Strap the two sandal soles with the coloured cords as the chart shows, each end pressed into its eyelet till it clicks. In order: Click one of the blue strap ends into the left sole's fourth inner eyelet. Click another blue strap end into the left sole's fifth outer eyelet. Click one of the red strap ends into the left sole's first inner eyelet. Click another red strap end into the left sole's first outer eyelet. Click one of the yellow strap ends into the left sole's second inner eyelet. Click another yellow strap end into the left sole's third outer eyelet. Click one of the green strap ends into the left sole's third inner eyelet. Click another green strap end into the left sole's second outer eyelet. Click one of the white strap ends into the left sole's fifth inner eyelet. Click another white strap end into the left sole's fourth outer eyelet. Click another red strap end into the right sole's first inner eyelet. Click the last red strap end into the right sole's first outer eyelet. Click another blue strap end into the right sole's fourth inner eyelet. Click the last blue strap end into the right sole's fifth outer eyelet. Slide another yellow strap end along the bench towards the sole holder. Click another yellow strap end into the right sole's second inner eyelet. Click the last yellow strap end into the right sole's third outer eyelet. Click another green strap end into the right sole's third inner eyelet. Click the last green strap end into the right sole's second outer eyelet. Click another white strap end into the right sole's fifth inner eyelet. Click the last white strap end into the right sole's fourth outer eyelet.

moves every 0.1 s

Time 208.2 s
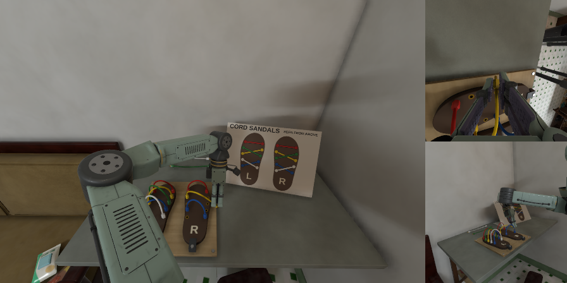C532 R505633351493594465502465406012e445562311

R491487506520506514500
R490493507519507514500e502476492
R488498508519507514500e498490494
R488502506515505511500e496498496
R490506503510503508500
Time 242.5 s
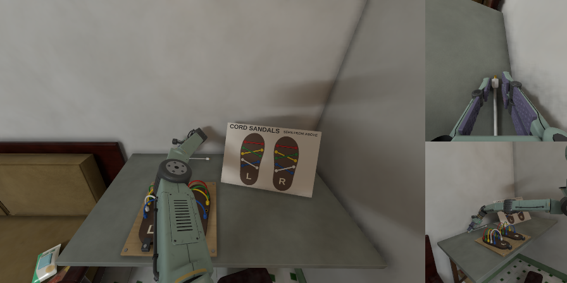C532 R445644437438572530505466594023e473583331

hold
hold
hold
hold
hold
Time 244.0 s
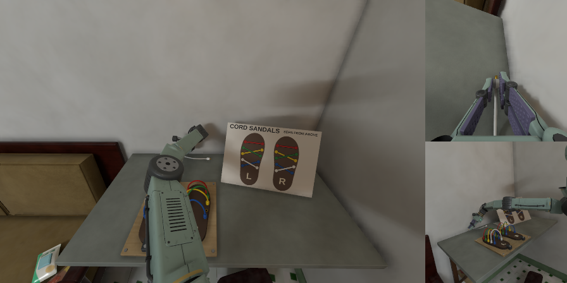C532 R447637434439573530505465594012e467576328

R511460478499498489500
R514455475499498487500
R516453473498499487500
R518452470498498487500
R519455467498498486500
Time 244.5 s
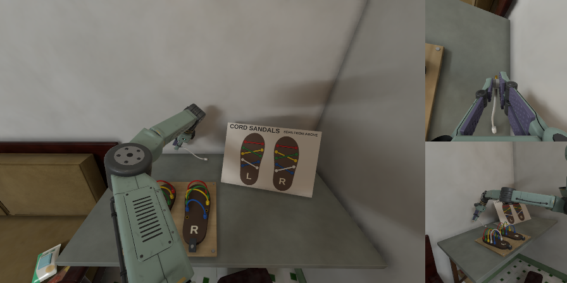C532 R454616422454584529496466594012e453560317

R520462465498498486500
R522469462498498487500
R524475459498498487500
R525483455498498487500
R526490453498498486500e476500474
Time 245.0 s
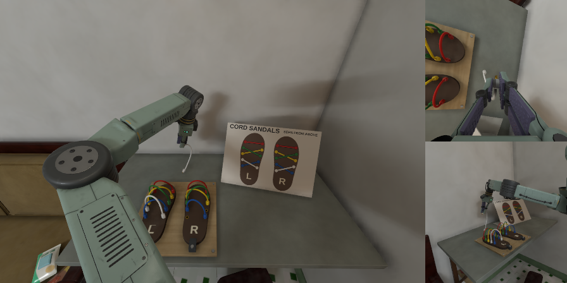C532 R467597399476593526484469594012e441551303

R525496449497498486500e475505473
R524501448497498487500
R522504446497498487500
R521505444497499486500
R519506443496499486500
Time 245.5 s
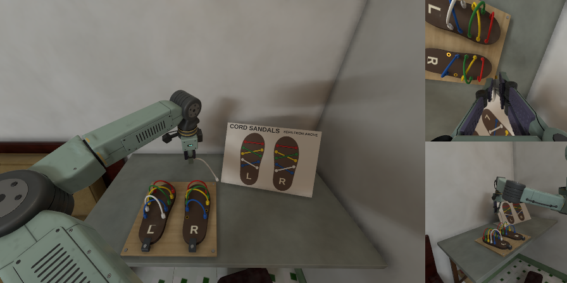C532 R480597370498597524475476594012e427555285

R516507444496498486500
R516507443496498486500e478523462
R515507444496498487500e481524462
R515508442496498487500e483526459
R515508443496499487500e485529458
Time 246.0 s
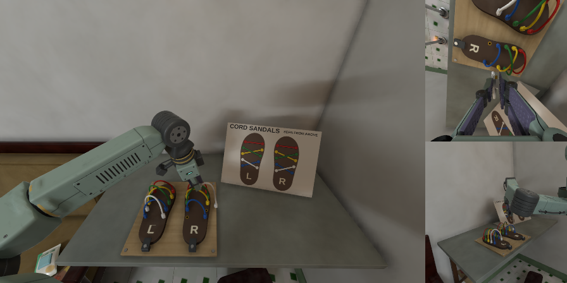C532 R489601340519596520467488594012e417565264

R513509450496499486500
R508510461496498487500
R502512474497499489500
R497514486498499492500
R491517500498500495500
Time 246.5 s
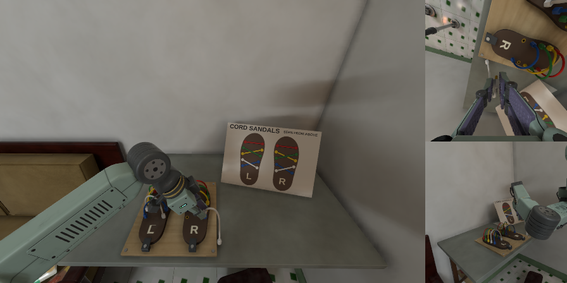C532 R492607321538591516463499593012e413581246

R486521511
R481524522
R479527528
R480528527e501516508
R482529524e502517508
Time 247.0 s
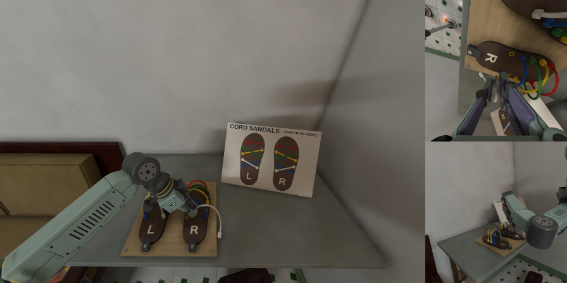C532 R482621332540590514464501593012e414590248

R485526519e502514506
R488522514
R492517509
R495513505
R496508503
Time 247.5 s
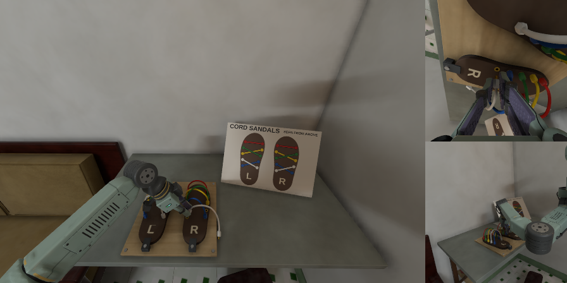C532 R476632339540590515464501593012e415596250

R498505501
R499502500
hold
hold
hold
R500501500
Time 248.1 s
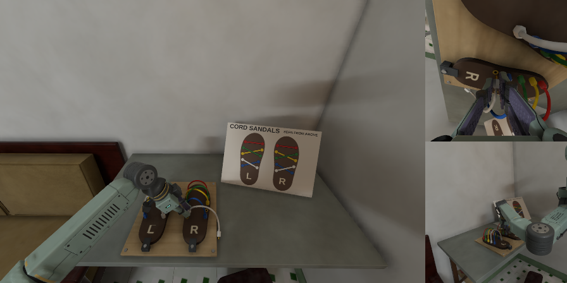C532 R476633339540591515464500593012e415596249

R500503499
R500504499
R500504499
R500504500
R500505500
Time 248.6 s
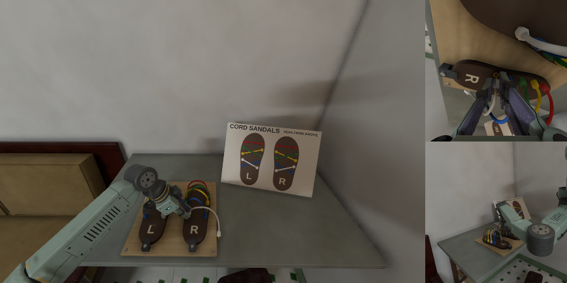C532 R476635339540591515464500593012e415597249

R499505500
R497504499
R495503499
R494502498
R493502498
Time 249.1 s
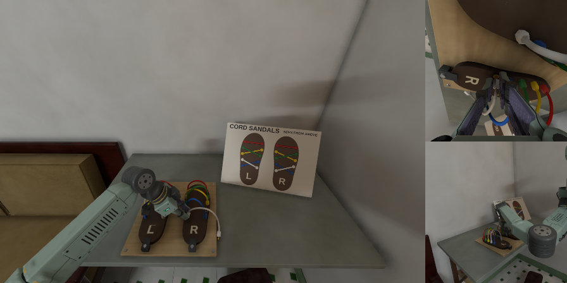C532 R474636338541590516464500593012e415598247

R493503498
R495503498
R497504499
R498505500
R499506500
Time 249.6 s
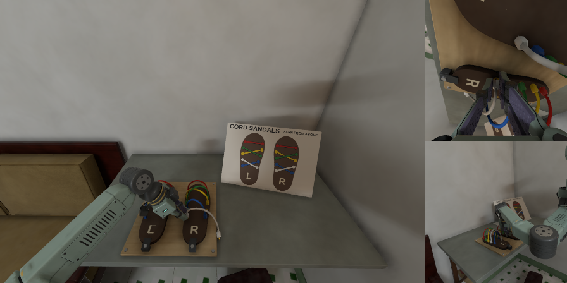C532 R473637338541590515464500593012e415598246

R499506500
R499508500
R499509500
R500510500
hold
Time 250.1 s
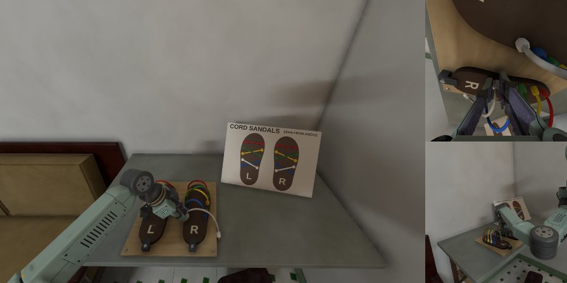C532 R473638338541590516464500593012e415599246

hold
R500504501
R501502501
R501500501
R501498501499500501510
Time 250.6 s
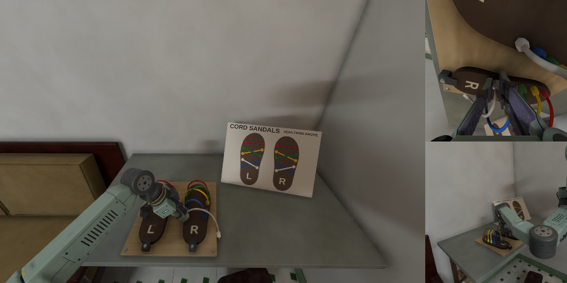C532 R473638338540591515464501593012e415598246

R501498502500500500508
hold
R500500500
hold
R497497499
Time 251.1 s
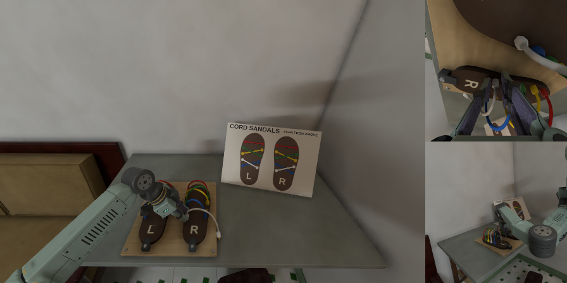C532 R473637338540590515464501593020e415598247

R494493498
R488488495
R485483494500502501503
R488481495503511504500e499492500
R495483496507522506500
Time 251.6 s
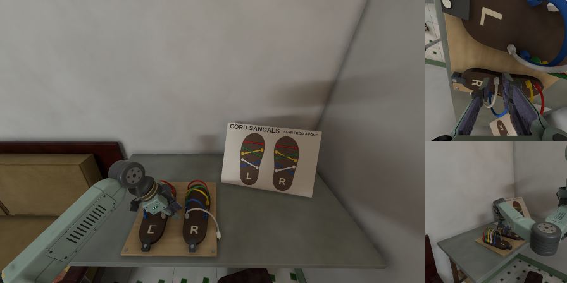C532 R468629336538591514474496597023e414595244

R501486498509530508500
R505487499510533509500
R507488500509534509500
R507487500508534508500
R507488500508534507500
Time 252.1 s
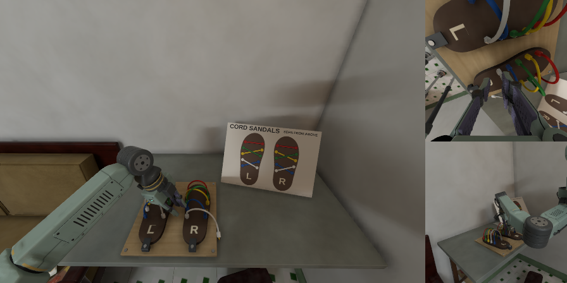C532 R470623335531595509531481593023e414590251

R507488500507535507500
R508490500507535507500e503496521
R510492500506535506500
R512495499505535506500e502487516
R513497499505535506500e502479513
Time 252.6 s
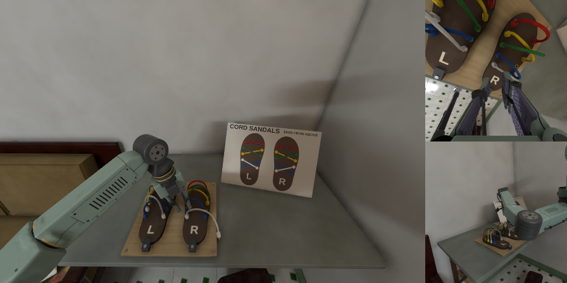C532 R476618335521598502587480545023e415586261

R514500499504535505500e502488515
R514501499504535504500e504486516
R514500500503536504500e504480515
R514499499503536504500
R515500499502536503500e507487519
